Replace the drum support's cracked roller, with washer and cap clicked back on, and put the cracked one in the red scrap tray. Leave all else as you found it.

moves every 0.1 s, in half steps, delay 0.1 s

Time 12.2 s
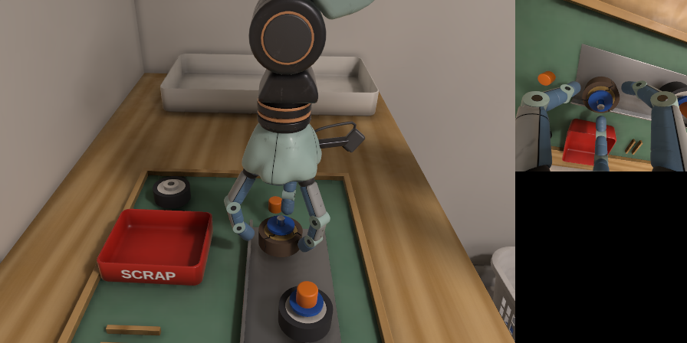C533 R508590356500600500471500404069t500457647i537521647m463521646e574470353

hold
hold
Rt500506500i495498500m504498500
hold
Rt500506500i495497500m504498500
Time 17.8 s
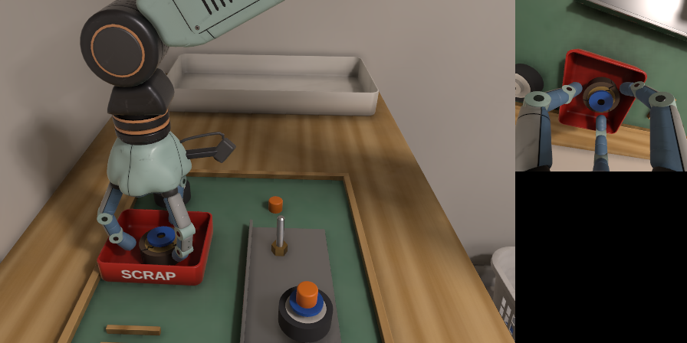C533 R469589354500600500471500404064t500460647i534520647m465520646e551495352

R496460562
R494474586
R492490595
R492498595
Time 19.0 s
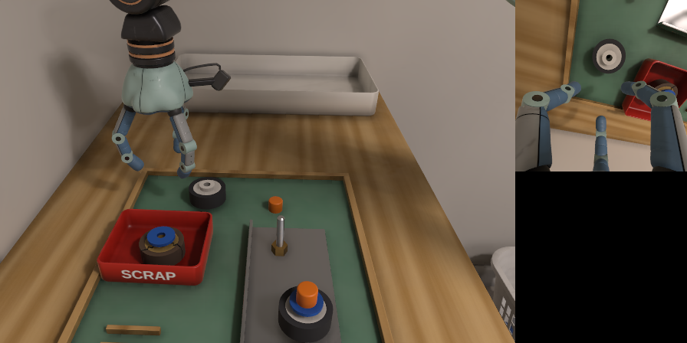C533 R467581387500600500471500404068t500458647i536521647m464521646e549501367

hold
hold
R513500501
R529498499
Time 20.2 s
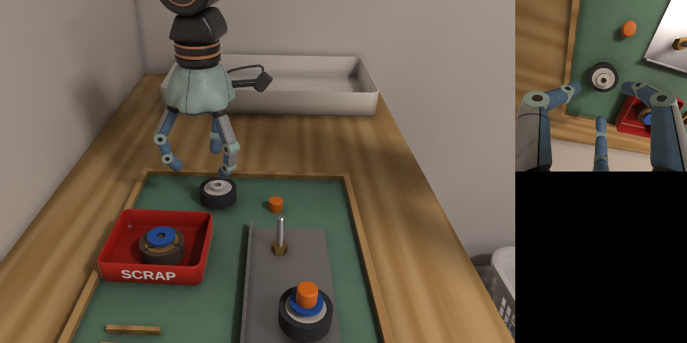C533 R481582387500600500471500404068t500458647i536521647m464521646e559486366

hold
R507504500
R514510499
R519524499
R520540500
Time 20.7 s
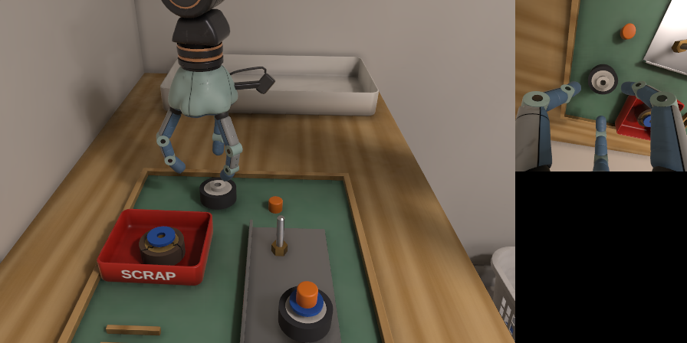C533 R483583387500600500471500404068t500458647i536521647m464521646e560485366

R513552501
R504554499
R500534500
hold
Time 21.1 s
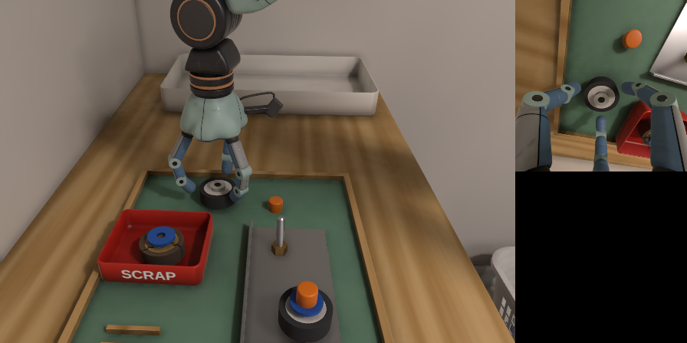C533 R486594387500600500471500404068t500458647i536521647m464521646e558488366

hold
Rt500506500i496497500m504498500
hold
Rt500506500i495497500m504498500
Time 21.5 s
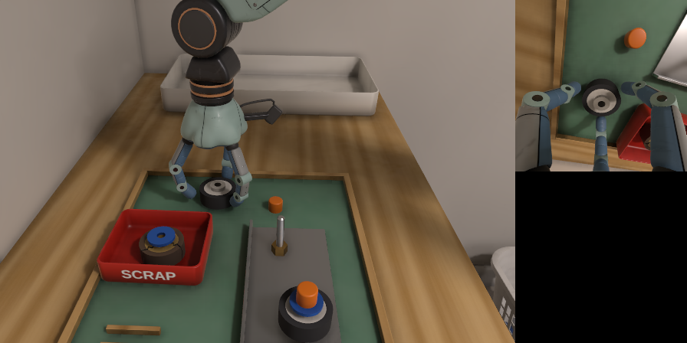C533 R486594387500600500471500404066t500459647i536521647m464521646e558488367

Rt500506500i495498500m504498500
Rt500506500i495498500m504498500
Rt500501500i499500500m504498500
Rt500502499i499498499m501500500
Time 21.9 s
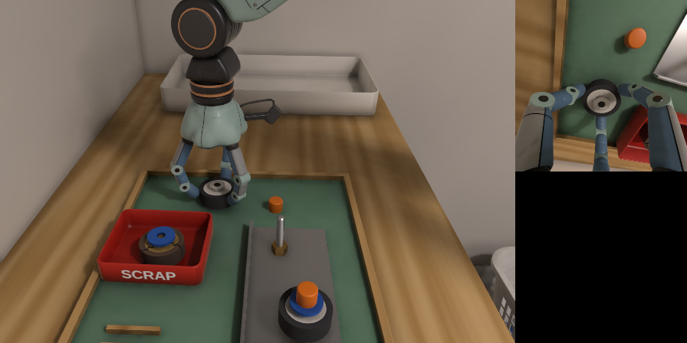C533 R486594387500600500471500404055t500466647i531518647m469518646e558488367

Rt500506498i494495498m505497499
Rt500510497i489493496m509495497
Rt500511497i487492496m511493496
hold
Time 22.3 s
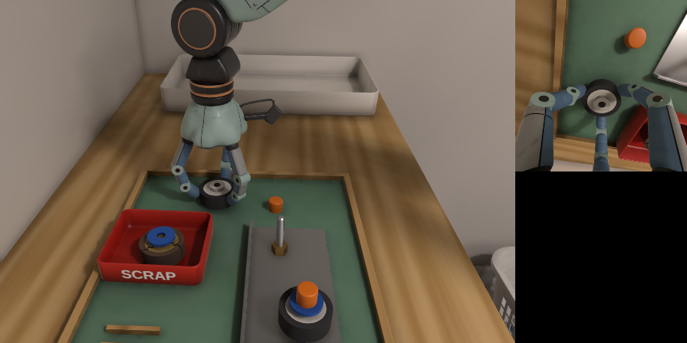C533 R486594387500600500471500404053t500467647i530518647m470518647e558488367

hold
R500482500
R502460499
R505434494
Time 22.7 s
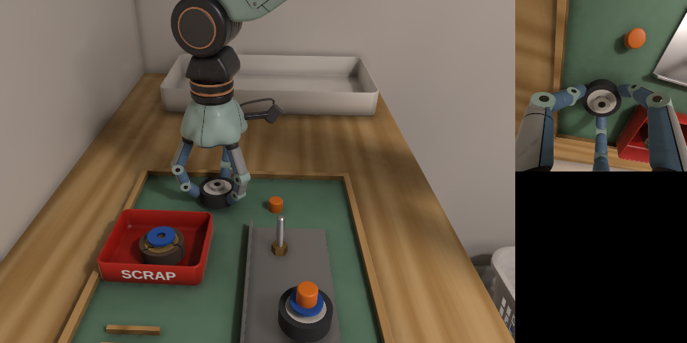C533 R486592387500600500471500404052t500467647i530518646m470517646e559486366

R509416486
R522416469
R535428450
R549454435
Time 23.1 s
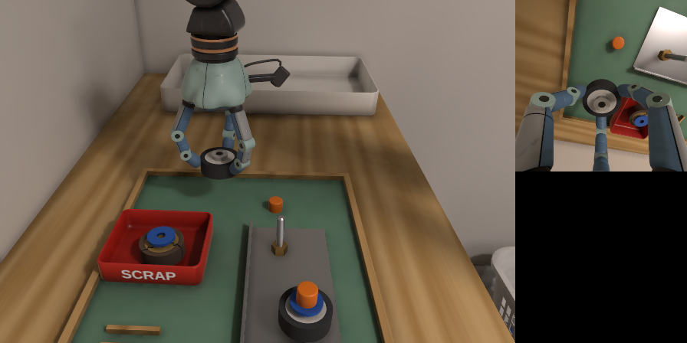C533 R488577383499600500471500404052t500467647i530518646m470517646e565479363

R556476424
R558492420
R558502423
R550514433
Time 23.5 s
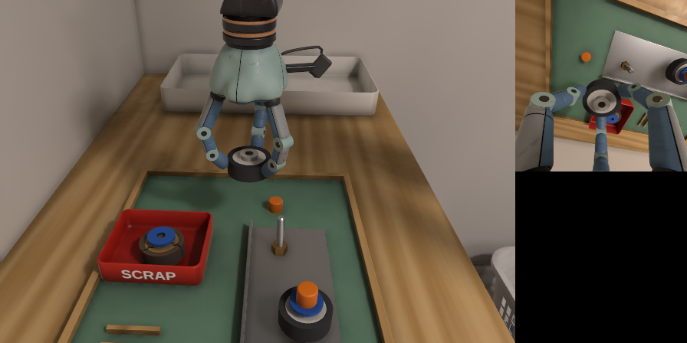C533 R500570367499600500471500404052t500467647i530518646m470517646e577468356

R538522450
R520518473
R506510491499500498500
hold
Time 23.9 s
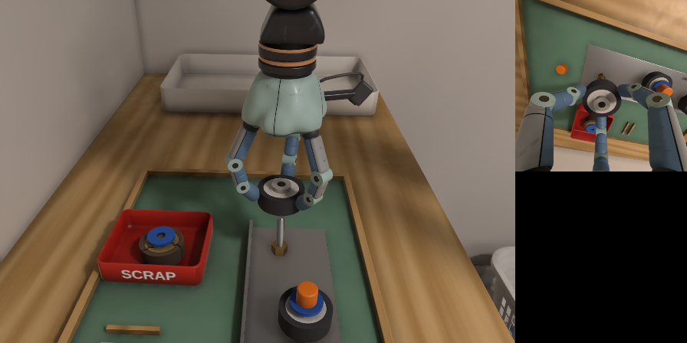C533 R509574356499600500471500404052t500467647i530518646m470517646e582465352

R498502501
hold
hold
R500500500
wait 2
R501510502
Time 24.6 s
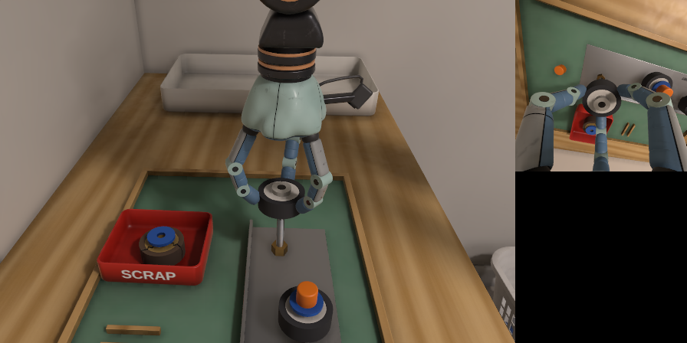C533 R508575356500600500471500404052t500467647i530518646m470517646e582465353

R501520502
R501526502
R501528502
R500538500
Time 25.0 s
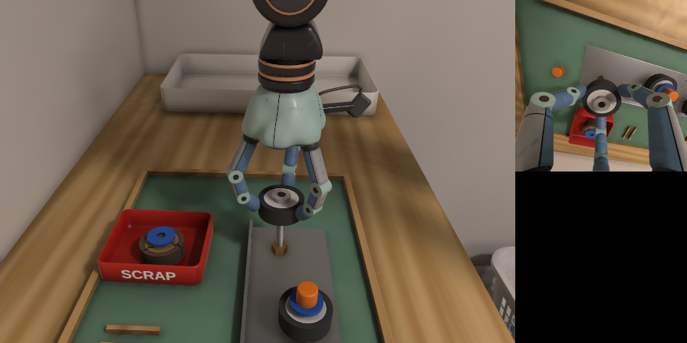C533 R509578357500600500471500404052t500467647i530518646m470517646e580466353

R500548500
R500548500
R500540500
R502524499
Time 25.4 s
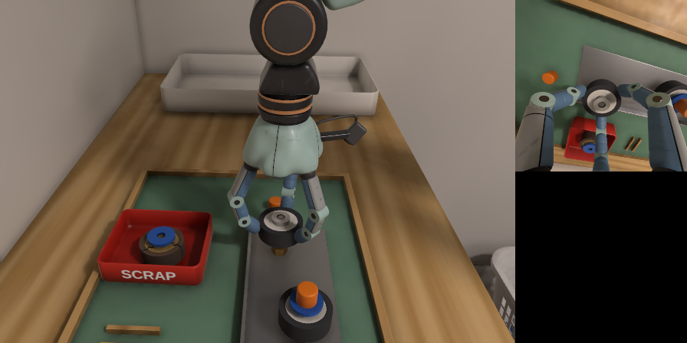C533 R509589357500600500471500404052t500467647i530518646m470517646e574470353

hold
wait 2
Rt500507499i491493498m508496499
Rt500495503i503500503m496503503
Rt500472504i517509504m483510504
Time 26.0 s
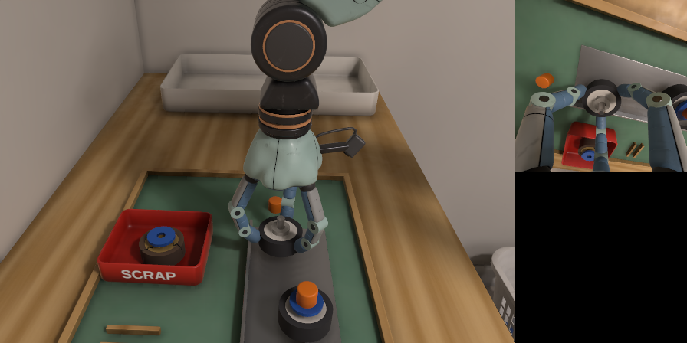C533 R509591357500600500471500404053t500467647i530518647m470517646e574471353

Rt500460501i535520501m468519502
Rt500459497i537522497m465520498
Ri526515496
Rm486508496
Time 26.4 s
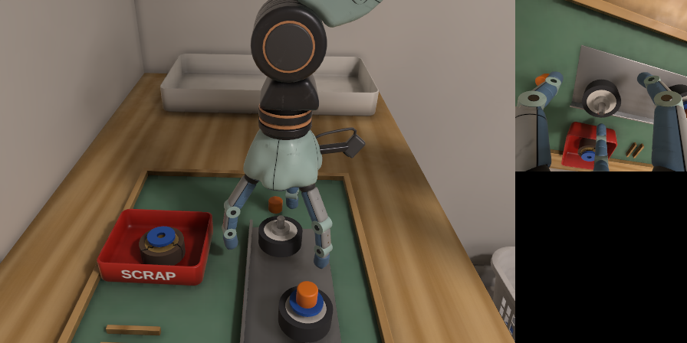C533 R509591357500600500471500404130t500425649i563537649m438536649e574471353

Rt500498499m494503498
Rt500498499i502501499
hold
R500498500t500506500i494497500m507496500
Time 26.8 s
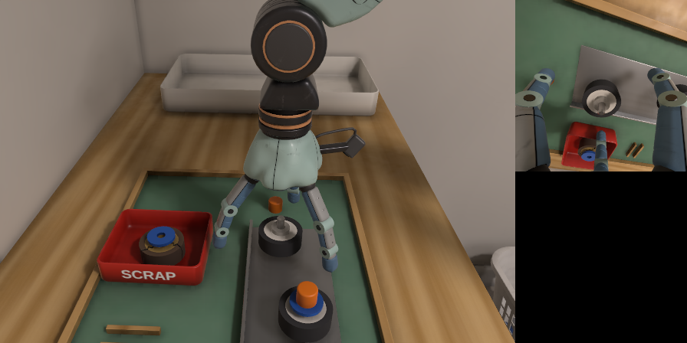C533 R509591357500600500471500404142t500419647i571541647m429541646e574471353

R500486500t500513500i489494500m511494500
R500472500t500513500m510494500
R500454500t500509500i491495500m510494500
R492446499t500506500i490494500m510494500
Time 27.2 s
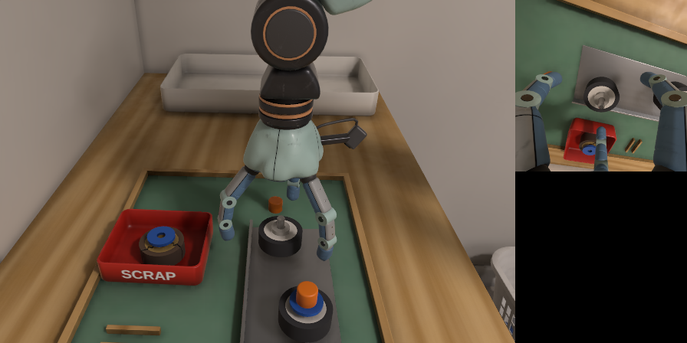C533 R509586357500600500471500404122t500431647i560535647m440535647e575469353

R463454497t500504500i490494500m510494500
R432470498t500505500i490494500m510494500
R413486497t500506500i490494500m510494500
R408496496t500508500i490494500m510494500
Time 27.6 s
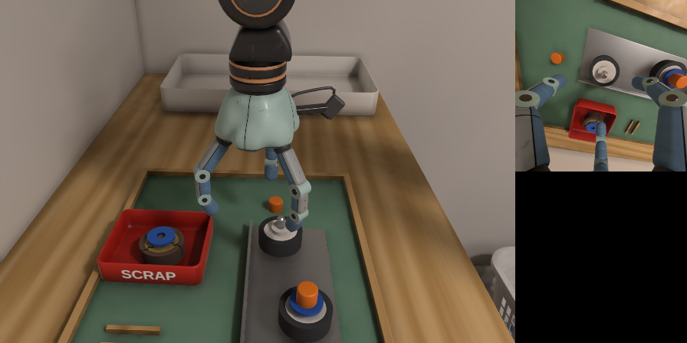C533 R499577356500600500471500404101t500437647i549528647m452528647e575470353

R406502497t500509500i490494499m510494498
R408506496t500509500i490494495m510494494
R414514494t500509500i490494491m510494490
R425522495t500508500i488494487m511494488
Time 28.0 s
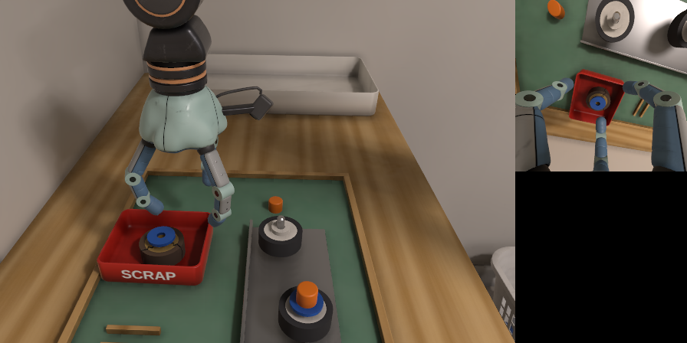C533 R478578355501600500471500404074t500448647i537521644m464520643e560482353

R452526498t500511495i491495490m504498494
R477524499t500512491i497498494m503498495
R494512499t500512488i498499498m502499498
R500504500t500511492i498499499m501500499
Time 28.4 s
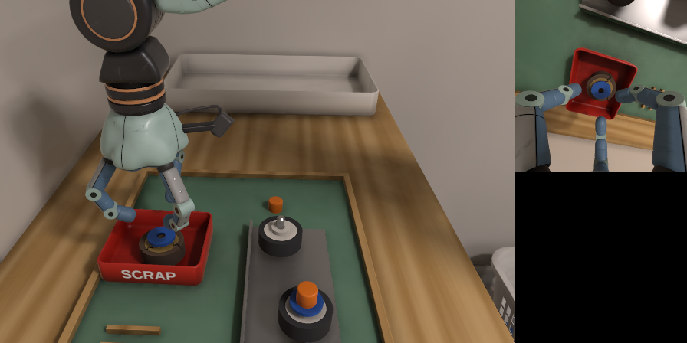C533 R469583354501600500471500404052t500462641i527515633m472516634e552493352

Rt500505500i495497498m504498498
Rt500497504i499500500m501499500
Rt500499499i501500501
Rt500502494i502501501
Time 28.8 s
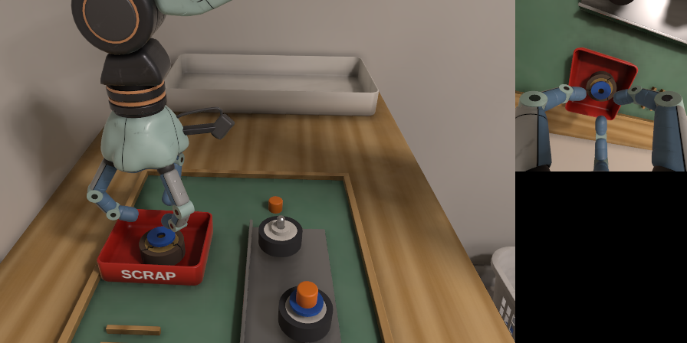C533 R469583354500600500471500404045t500466639i524514632m474515632e552493352

Rt500502497i499499500m503499499
Rt500503498i495497497m506497497
R500504500t500500499i499500500m501500500
R500522500t500501499i502501501m498501501
R500540500t500501499
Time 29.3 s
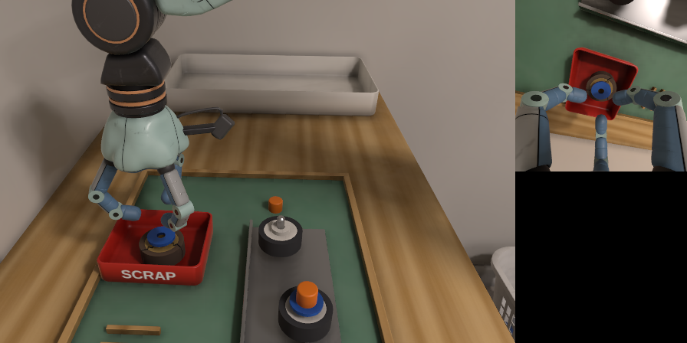C533 R469583354500600500471500404039t500469634i522513631m478513631e552493352

R501548502
R501544502
R500524500
hold
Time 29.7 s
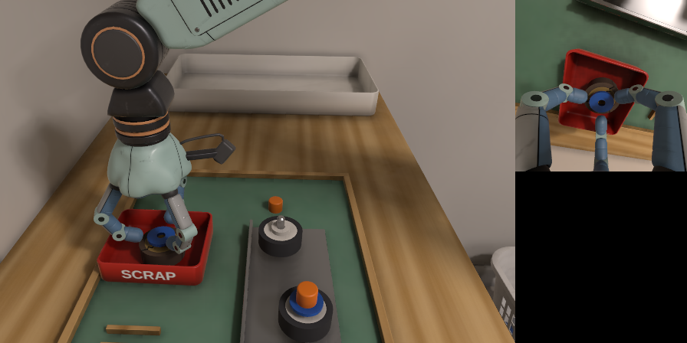C533 R469593354500600500471500404043t500470633i526515633m475515633e549496352

hold
Rt500506500i495497500m504497500
hold
Rt500506500m505497500
Rt500504500i495497500m505498500
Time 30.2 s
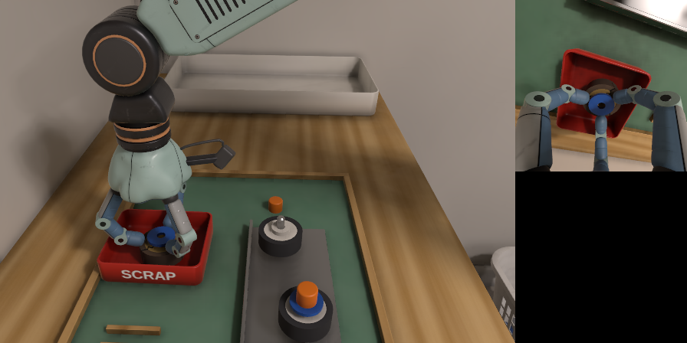C533 R469593354500600500471500404036t500474633i523513633m477513633e549497352

Ri495497500m505498500
Rt500499499i497499498m502499498
Rt500501497i495498496m504497496
R500502500
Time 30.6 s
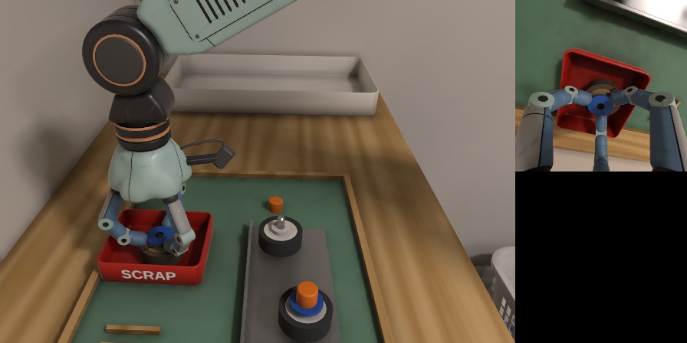C533 R469593354500600500471500404031t500476633i520511634m479512634e549497352

Rt500502499i497498498m504498498
hold
hold
R500488500
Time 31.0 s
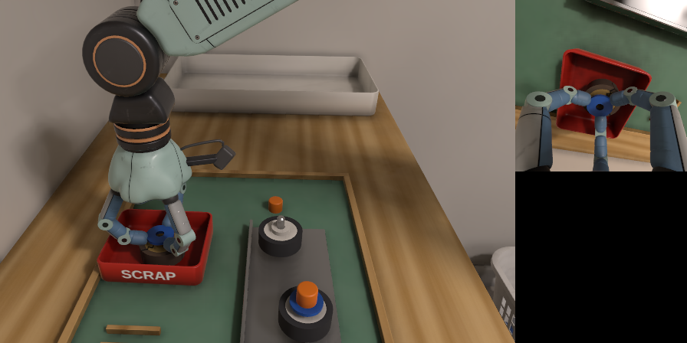C533 R469594354500600500471500404031t500476632i520511632m480511632e549497352

R503474500
R507458500
R516448501
R544446503
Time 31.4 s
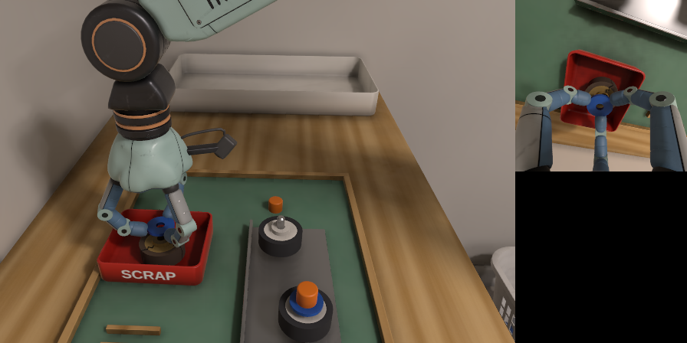C533 R470588354500600500471500404031t500476632i520511632m480511632e551494352

R572450504
R590466504
R597486504
R600498504
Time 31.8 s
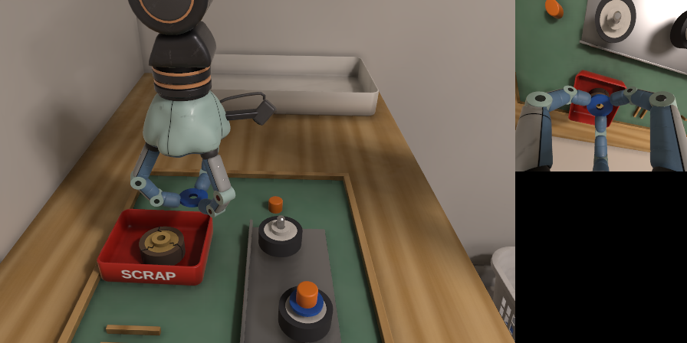C533 R487578355499600500471500404030t500476632i520511632m480511632e567476353

R595504505
R581514503t500502499m503498499
R561520502
R534518502
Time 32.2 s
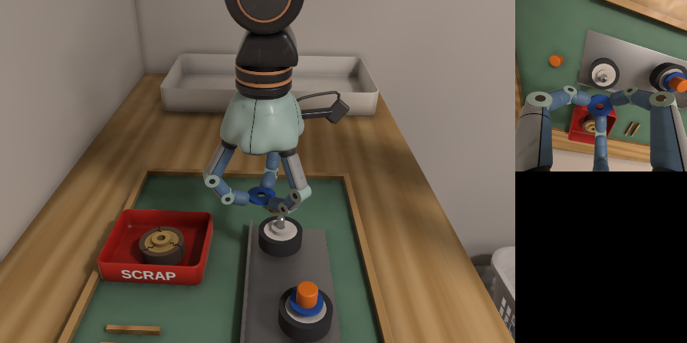C533 R504580356499600500471500404031t500476632i520511632m480511632e576469353

R510510500
R500506500
hold
hold
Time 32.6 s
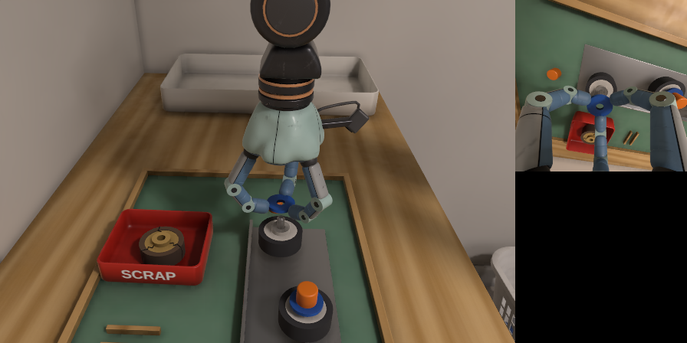C533 R509582356500600500471500404031t500476632i520511632m479511632e578468353

hold
hold
R500512497
R502524496
R502526499
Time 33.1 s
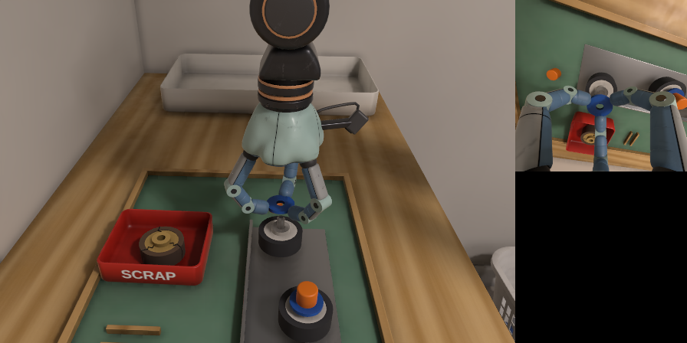C533 R509584356500600500471500404031t500476632i520511632m479511632e577469353

R500524500
R500524500
R500524500
R500514500i498498499m503497498
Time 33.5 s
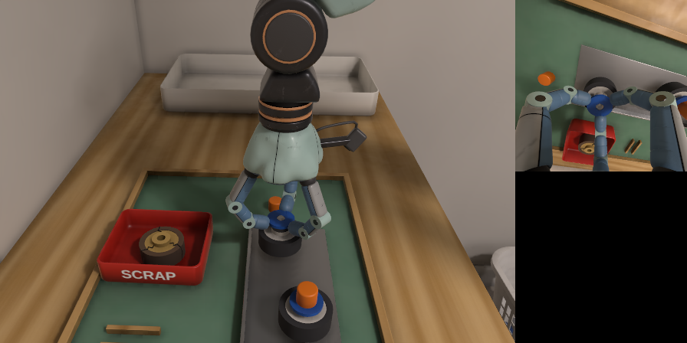C533 R509590356500600500471500404031t500476632i520511632m479511632e574470353

hold
hold
R500500500m502498499
Rt500501500i499500500m501500500
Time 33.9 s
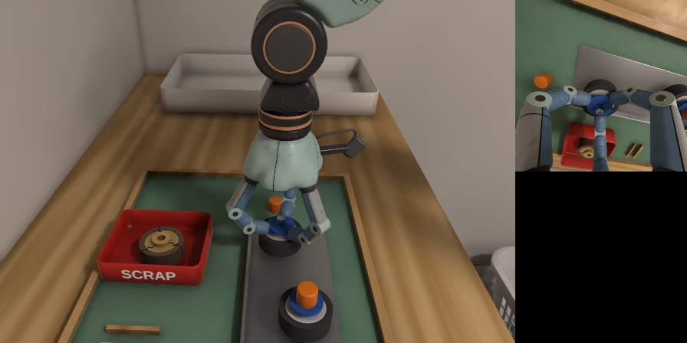C533 R509591356500600500471500404031t500476632i520510632m479510632e574471353

Rt500499500i501501500m499501500
Rt500497500i503502500m497502500
Rt500494500i505503500m496503500
Ri505503500m495503500
